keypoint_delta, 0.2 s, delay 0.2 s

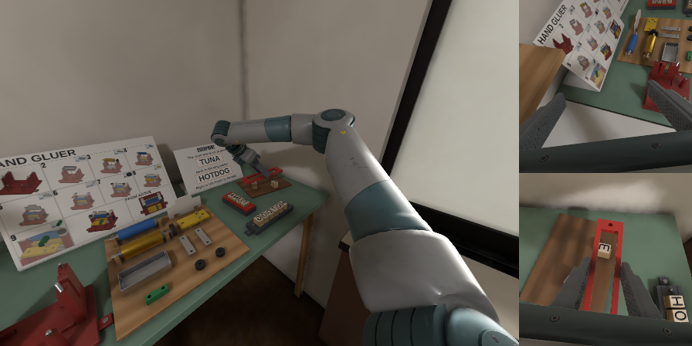R 16 327 702, 53 74 42, 61 1 -79, 47. L -634 111 120, 23 67 70, 93 7 -37, 128. Base. Head -38 25. Camera 435, 0 43 90, 100 0 0

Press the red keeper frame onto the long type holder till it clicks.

R520507396497503496491501517 L500500500500500500500499500 B500500500
